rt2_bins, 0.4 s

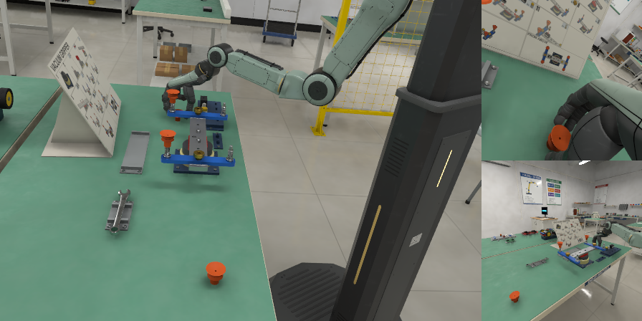R 606 341 834, 4 3 -100, 84 54 5, 43, tips 20 25 149, 31 86 150, 8 88 150, -14 49 80. Base. Camera -626 1004 1432, 69 -54 -48, -56 -82 11

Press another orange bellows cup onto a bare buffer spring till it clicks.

0 128 128 128 128 128 128 192 128 132 128 128 122 128 128 124 129 128 128 128 128 128 128
